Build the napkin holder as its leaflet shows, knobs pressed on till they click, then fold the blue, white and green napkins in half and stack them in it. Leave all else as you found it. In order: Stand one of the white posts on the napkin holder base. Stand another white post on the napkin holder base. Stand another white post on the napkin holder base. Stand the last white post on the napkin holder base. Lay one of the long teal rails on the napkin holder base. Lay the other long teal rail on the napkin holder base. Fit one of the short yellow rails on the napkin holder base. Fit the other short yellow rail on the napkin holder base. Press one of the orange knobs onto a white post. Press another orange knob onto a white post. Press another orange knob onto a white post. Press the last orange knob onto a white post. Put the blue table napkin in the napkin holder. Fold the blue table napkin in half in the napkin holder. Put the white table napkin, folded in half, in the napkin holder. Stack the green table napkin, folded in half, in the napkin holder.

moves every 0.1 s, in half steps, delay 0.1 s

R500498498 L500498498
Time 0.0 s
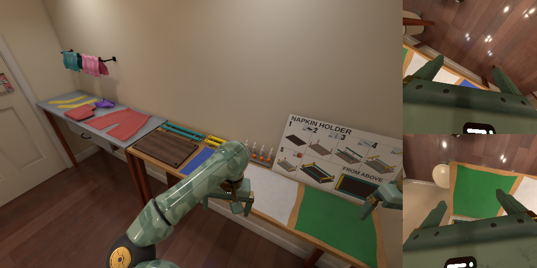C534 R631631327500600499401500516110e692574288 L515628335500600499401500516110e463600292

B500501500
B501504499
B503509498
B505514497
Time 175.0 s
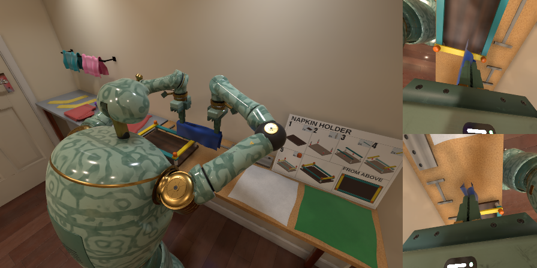C534 R514620429500600499449499414002e549581366 L472622455501600500551500586002e406589471

R444500556 L444498556e439494514
R444498556 L444498556e441492510
R446498556 L446498556
R446500556 L448498556e444502507
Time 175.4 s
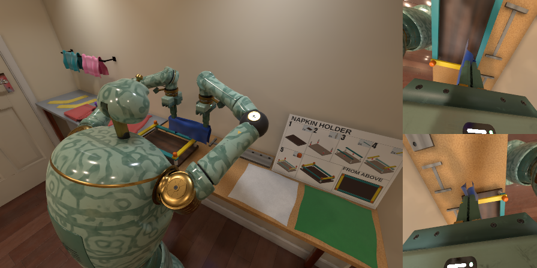C534 R501620442500600499449499414002e540579380 L460621468500600500550500586002e392589474

R448502558 L448500556e449498504
R450502558 L450500557e453502502
R450502558 L452502557e455510503
R452506559 L454506557e459508501
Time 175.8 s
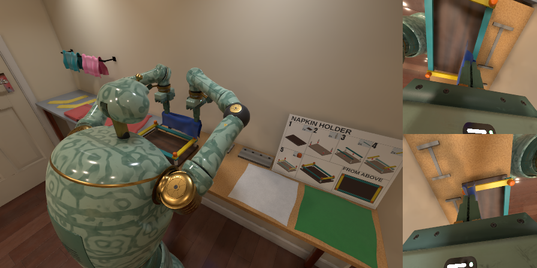C534 R490620455500600499449499414002e528578392 L449622481500600500551500586002e380589476

R453508561 L454508559e462500498
R456508559 L456506556
R464506547 L466504543
R476508535 L476504533
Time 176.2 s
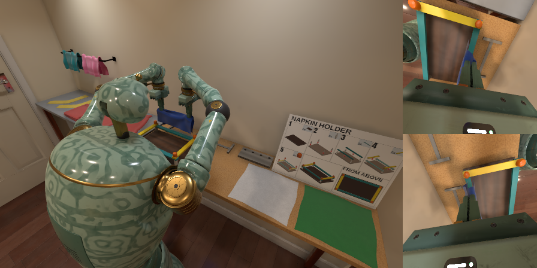C534 R480621468500600499449499414002e512580403 L439623493500600500550500586002e372591476

R489504518 L489502518
hold
R498500498
hold
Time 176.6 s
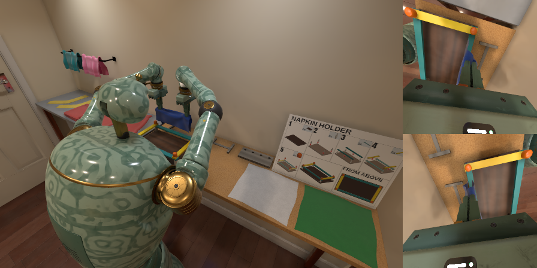C534 R478622471500600500449500414002e506582406 L437624497500600500550500586002e371592476

hold
hold
hold
hold
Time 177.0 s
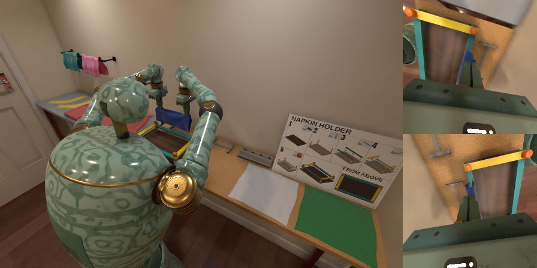C534 R478622471500600500449500414002e506582406 L437624497500600500550500586002e371592476

hold
hold
hold
hold
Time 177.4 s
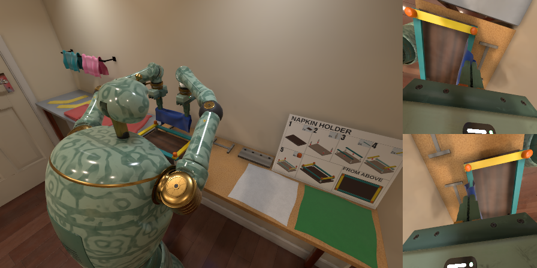C534 R478622471500600500449500414002e506582406 L437624497500600500550500586002e371592476

hold
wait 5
R497504493 L495504493
R492510487 L494512487
R489518482 L492520485
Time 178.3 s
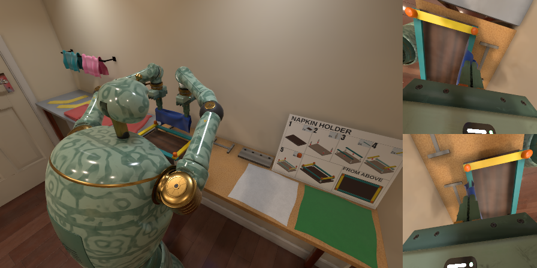C534 R477623470500600500449500414002e506582406 L436625496500600500550500586002e370592476

R489524480 L491526482
R491530482 L490530484
R492532487 L494532489
R495534491 L495534491
